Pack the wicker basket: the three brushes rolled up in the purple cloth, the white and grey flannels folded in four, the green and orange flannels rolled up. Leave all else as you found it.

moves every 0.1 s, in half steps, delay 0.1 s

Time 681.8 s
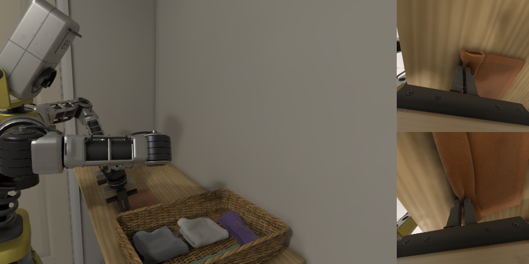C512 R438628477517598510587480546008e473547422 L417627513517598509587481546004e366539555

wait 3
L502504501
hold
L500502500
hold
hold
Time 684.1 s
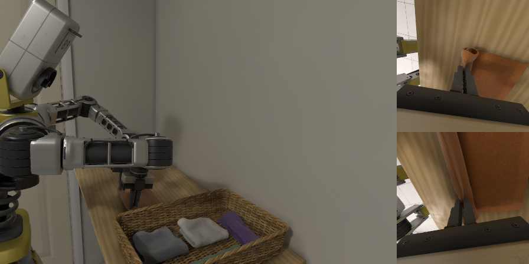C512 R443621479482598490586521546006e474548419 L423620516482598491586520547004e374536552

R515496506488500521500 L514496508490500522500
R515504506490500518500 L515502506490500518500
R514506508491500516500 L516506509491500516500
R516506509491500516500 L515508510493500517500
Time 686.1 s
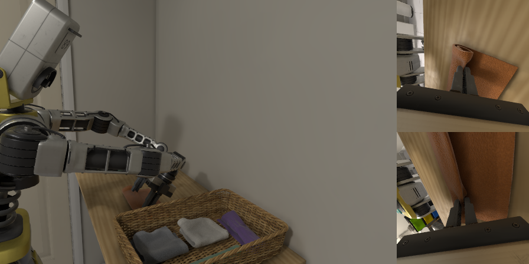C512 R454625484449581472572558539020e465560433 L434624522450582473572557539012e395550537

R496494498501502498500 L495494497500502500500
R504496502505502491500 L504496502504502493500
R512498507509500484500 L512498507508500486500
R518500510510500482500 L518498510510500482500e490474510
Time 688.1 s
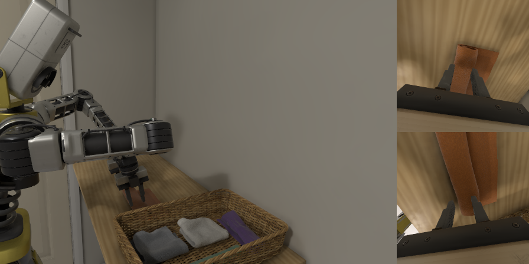C512 R447617481518598510586479546036e474538420 L428617519518598510586479546036e369529553

hold
R500502500 L501502498
R502512501501500498500 L499514497499502497500
R504524502502500496500 L499526497500502496500
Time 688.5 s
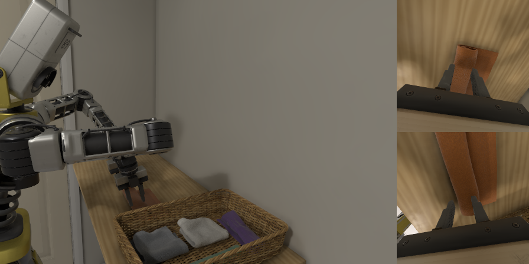C512 R447617481518598510586479546036e474538420 L428617519518598510586479546036e369529553

R504528502501500494500 L498530499503500495500
R502528501503500495500 L498530499503500495500
R502524501502500496500 L498524499e494528506
R501518498 L498518499501500498500e492528507
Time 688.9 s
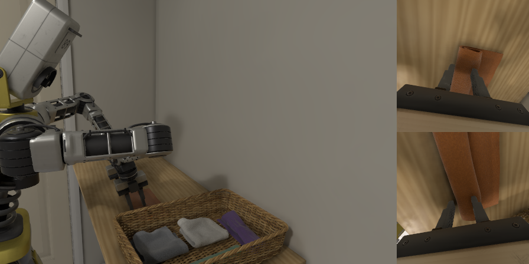C512 R448623482522597511586475546036e474541421 L428623518522597511586475545036e370533553

R500514500 L500514500
R500514500 L500514500
hold
hold
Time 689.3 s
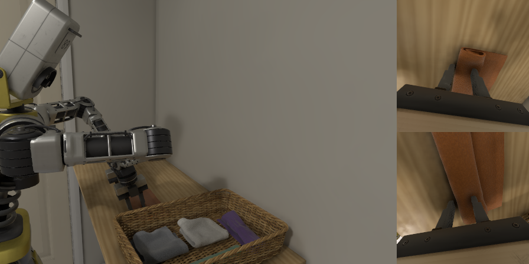C512 R448627482522597511585475546036e473543422 L428626518523597512585474545036e369538554

hold
hold
R500502500 L502502501
R500506500
R500508500
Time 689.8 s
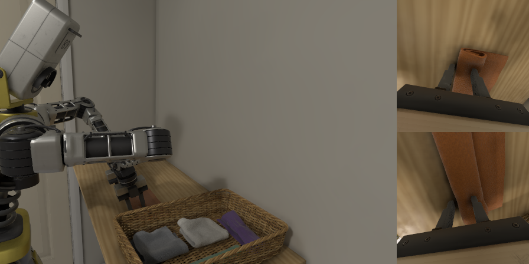C512 R448627482523597512585475546036e473543422 L428627518523597512586474545036e369538554

R502506501503500499495 L500502500500498500496
R500506500
R498504499500500500495 L500502500500500500493
R496502498 L498502499
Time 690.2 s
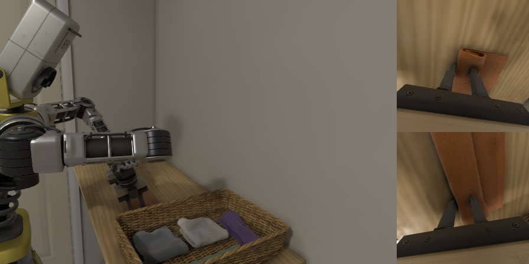C512 R448628482523596513585473545027e473544422 L428627518523597512585474546026e369538554

R496502498499500502490 L496502498500500500495
R498504499499498502490
R498504499 L498500499500500500490
R497504496500500500497 L498502499500500500490
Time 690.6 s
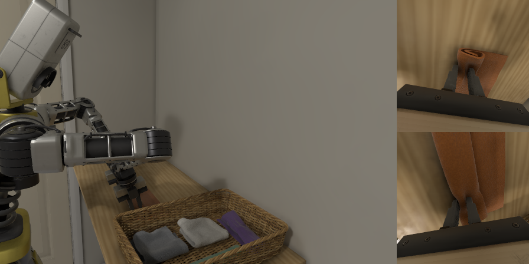C512 R448628482523597513585474546017e473544422 L428627518523597512585474546013e369538554

R497504496500500500491 L497502501500500500497
R496504498
R496504498499500502494 L498502499500500500494
R498504499499500502494 L498502499500500500494
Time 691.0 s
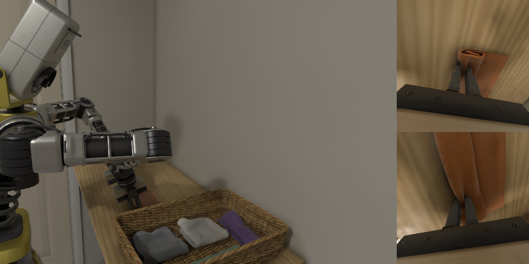C512 R447628482523596513585473546010e473544422 L427627518523597512585474545007e369538554

R499506497499500502495
R499506497500500500495
L500504500
R500506500
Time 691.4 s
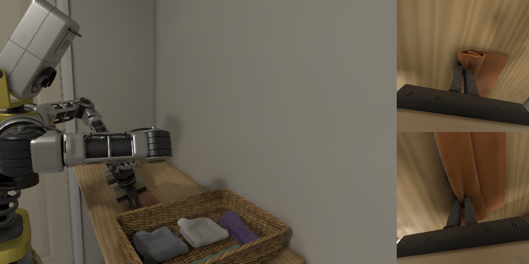C512 R447628482523596513585473546009e473544422 L427627518523596512585474545006e369539554

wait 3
R499508497
hold
R501506498 L502504501
hold
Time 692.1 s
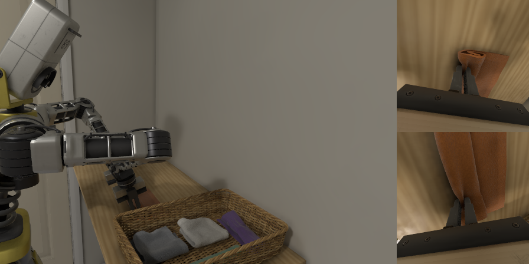C512 R447628482523596514585473546009e473544422 L427627518523596512585474546006e369539554

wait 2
R499504497 L500500500
R496502498 L498500499
R489502494496500503500 L490500497499500502500
R479502488 L480500491
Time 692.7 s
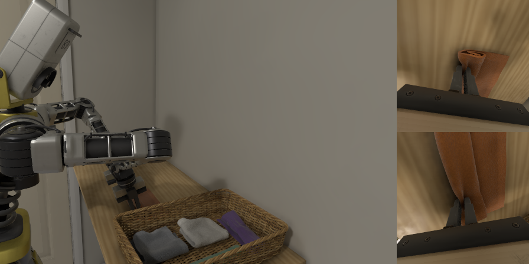C512 R447628481523596513585473546009e473544422 L427627517523596512585474545006e369539554

R474502486498500504500 L475500488498500504500
R474504486 L475500488
R474504486498502504500 L475500488
R474502486 L475500488499500502500
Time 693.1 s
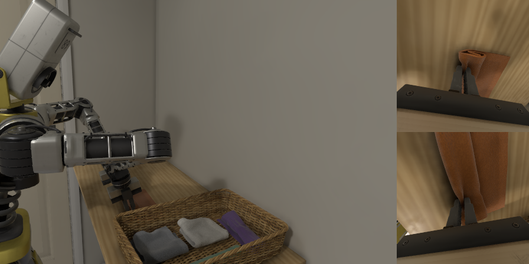C512 R442628479522597512585475546009e473545422 L422627515522597511585475546006e367539555

R474502486496500503500 L474500490
R474502486496500503500 L476500489500500504490
R474502486 L476500489
R476502485497500505500 L478500490498500504500
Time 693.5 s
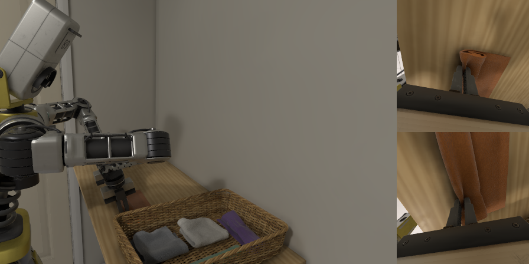C512 R436628476520597511586477546009e472545424 L416627512520597511586477546005e365539556

R489496491494500511500 L489494496495500509500
R503488499491500516500 L501488503491500516500
R511484504490500518500 L511484506492500518500
R512484507490500518500 L512484507492500518500
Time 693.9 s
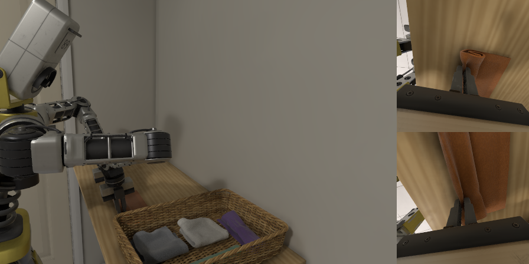C512 R435626475512599506587486547008e473545422 L415625512513599506587486547005e364538556

R511484506490500518500 L512484507490500518500
R511484506490500518500 L512484507490500518500
R513486505489500519500 L512486507489500519500
R517488507488500521500 L517488507488500521500e526492489
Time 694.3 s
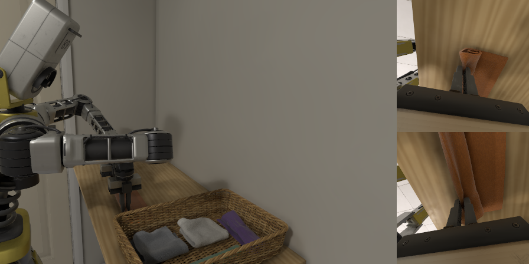C512 R437622476499600499588502547008e474544419 L417621513499600500588501547005e367535555

R518488508488500521500 L518490508487500523500
R518488510488500521500 L518488510490500522500
R516490509488500521500 L516488509490500522500
R516492509488500521500 L516490509490500522500
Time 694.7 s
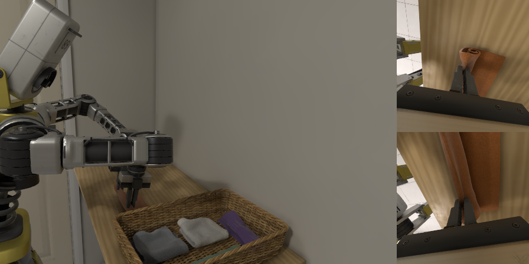C512 R441620478482598490586520546007e475546418 L421619515483598491587519546005e372534552

R518496508490502518500 L518498510489500519500
R520502509491502516500 L518504510490500518500
R520506509492500514500 L518506510491500516500
R518506508492500514500 L518506510494500515500
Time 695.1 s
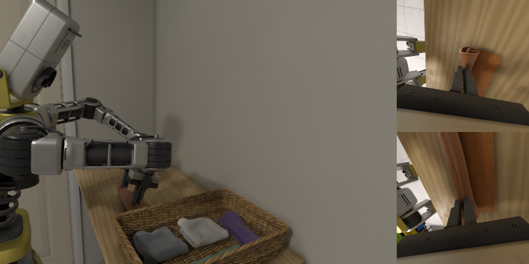C512 R445619480469594483583535544007e474549420 L425618517469594483583535544005e379538550

R518506508492500514500 L518506510494500515500
R518506508492500514500 L518506508492500514500
R516510509493500512500 L516510509493500512500
R516512509495500509500 L514512508495500509500
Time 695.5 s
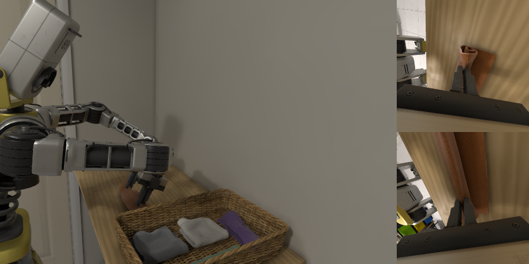C512 R449621482459589478578547541007e471553424 L429620519459589478578546542005e386542546

R517512507496500507500 L514512508495500509500
R515512506496500507500 L514512508495500509500
R514512508496500507500 L516514509498500508500
R515512506494500506500 L514514508498500508500
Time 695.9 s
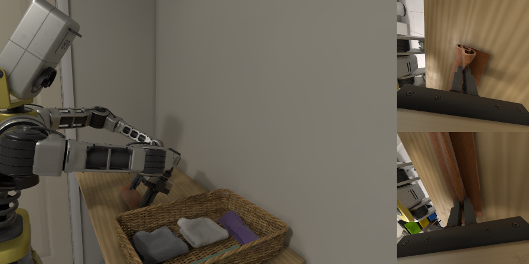C512 R452623484453585475575553540007e469556428 L432622521454585475575552540005e391546542

R510508503 L509508505
R504502502499500502500 L502502501499500502500
hold
L500500500
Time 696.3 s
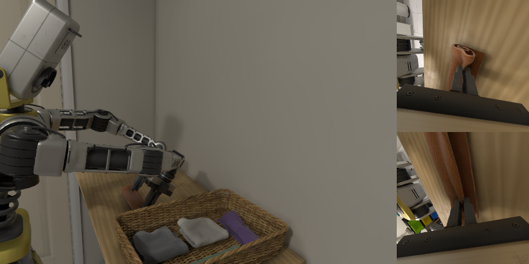C512 R454624485451583474574556539007e466558431 L434624521452584474574555540005e394549539

R498500499500500500514 L500500500500500500517
R497498496501498498500 L496498498
R495496497 L495496497
R495496497501500498500 L493494496
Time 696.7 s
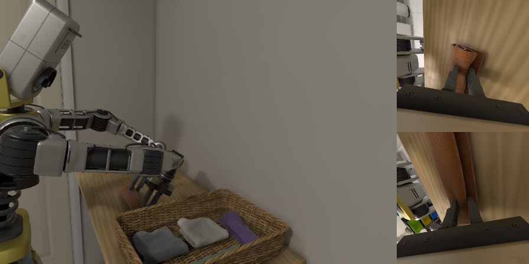C512 R453624484452584474574555540021e466558431 L433623521452584474574555540022e394549539

R496496498502500496500 L495494497501500498500
R505498503505500491500 L504496502503500490500e492482510
R512498507508500486500 L512500507506500485500
R518498510510500482500 L518500510510500482500
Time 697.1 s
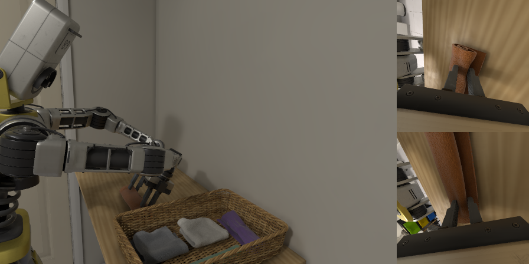C512 R454624484456586476576550541021e468557429 L433622521456586476576551541022e392547541

R518498508511500481503 L518498508511500481503
R511490506511500481500 L511488506512500479500
R504478502512500479500 L504478502512500479500
R502474501513500477500e516460475 L502474501512500479500
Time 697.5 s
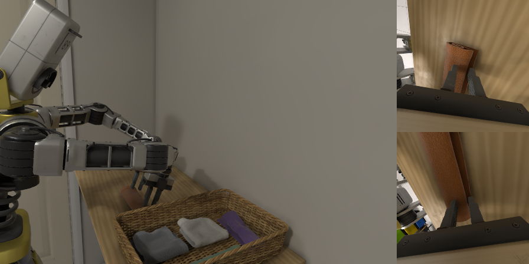C512 R457622486469594483582535544024e470553426 L436621523469594483583535544025e389543544

R500476500513500477512e513458480 L500476500513500477512
R491484495513500477500e512468479 L493486496513500477500
R482492492513500477500 L486494492514500475500
R477496487512500475500 L480498491514500475500
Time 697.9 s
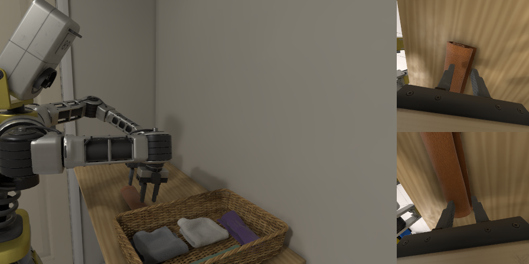C512 R455617485486599493587516547036e474545421 L435617522486599493587516547037e381536548

R475498488512500475500 L478498490512500475500e462476515
R476498489514500475500 L480498491512500475500
R477496487514500475500 L481498489514500475500
R477496487514500475500 L481500489514500475500
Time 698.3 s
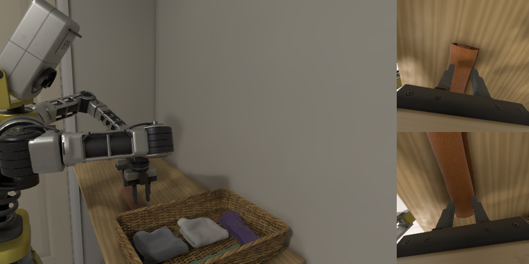C512 R450617483505600503588494548036e475540419 L431616520505600503588494547037e373531552

R476498489513500477500 L481498489513500477500
R485498494508500486500 L488498493508500486500
hold
hold
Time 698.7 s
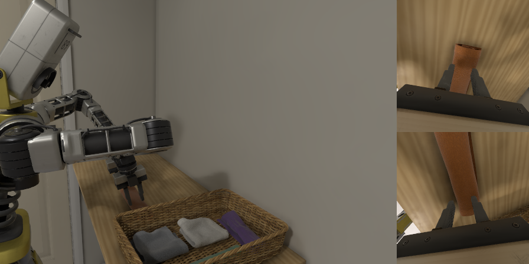C512 R446616481519598510586479547036e474537419 L427616518519598510586479546037e368529553

hold
R502514501501500498506 L498514499501500498506
R503528504502500496500 L496528498500500496500
R503534504503502495500 L497534496501500494500
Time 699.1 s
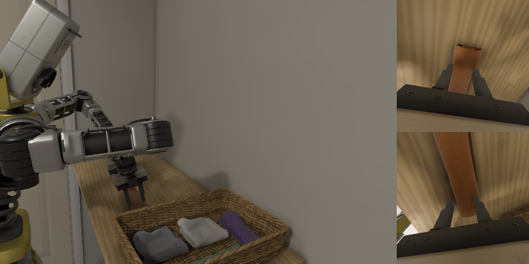C512 R447618481520597511586478546042e474537420 L427618518519598511586478546043e368530553

R503532504503502495500 L497532496503500495500
R502526501 L496526498e501530503
R501518498 L498518499e495530504
R502514501 L499516502
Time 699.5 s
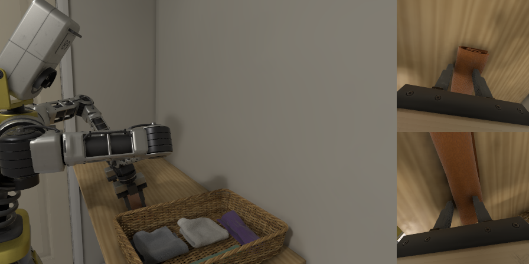C512 R447625482522597512586475545042e473541422 L427624518522597512585475546043e369535554

R500514500 L500514500
L500508500
hold
R500500500
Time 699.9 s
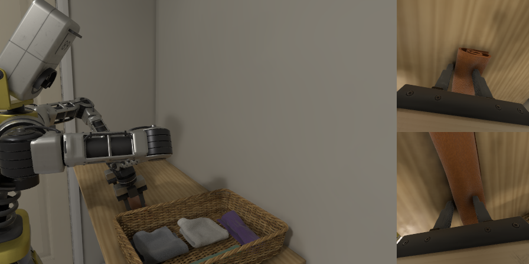C512 R447627482522597512586475545043e473543422 L427626518522597512585475546043e368538554

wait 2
R500502500 L500502500501500498500
R502506501
R502506501499498497500
R503506499499498497495 L499502502500500500495
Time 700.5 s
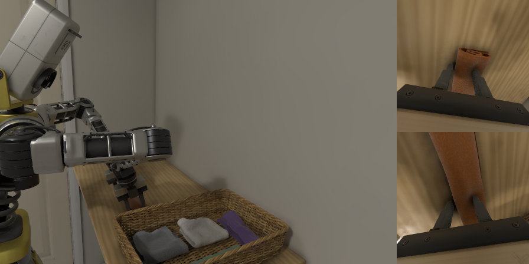C512 R448627482523597512585475545042e473543422 L427627518523597512585474546043e368539554

R500504500
R498502499500500500490 L498500499500500500491
R498502499500500500490
R496502498499500502497 L498500499500500500490
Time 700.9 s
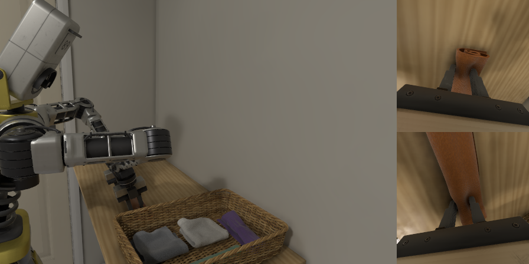C512 R448628482524596512585473546028e473543423 L427627518523596512585474546032e368539554

L498500499500500500490
R499504497500500500493 L497502501502500501497
R499504497 L497502501
R497502496499500502493 L496502498500500500491
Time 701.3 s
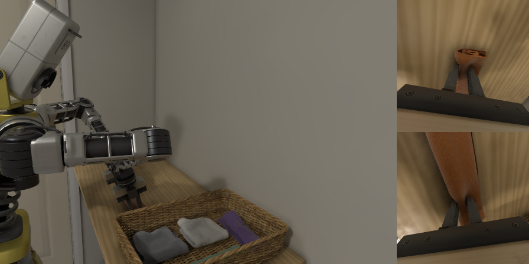C512 R447628482524596512585473546020e473544422 L426626517523596513585473545021e368539554

R496504498
R498504499500502500492 L498502499500500500493
R497504496500500500492 L496502498
R497504496499500502493 L496504500499500502493
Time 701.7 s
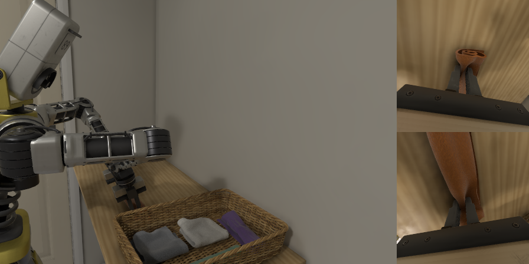C512 R447628481524596513585473546013e473544422 L426626517524596513585473545013e368538555

R498506499499500502493 L497506501499500502493
R498506499499500502494 L500506500500500500494
L498504499500500500494
L498504499499500502494
